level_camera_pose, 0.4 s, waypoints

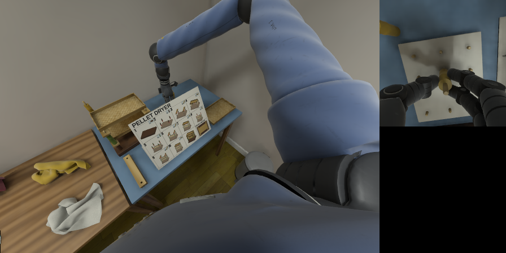R -151 634 676, 1 100 0, 52 -1 -85, 10, tips 0 -17 176, 15 17 178, -15 14 178. Base. Camera 1481, 0 80 60, 100 0 0
R462659419501600500552499415010t500500500i500500500m500500500 B500500500

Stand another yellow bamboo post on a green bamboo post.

R462656419501600500552499415000t500520491i500483493m500485494
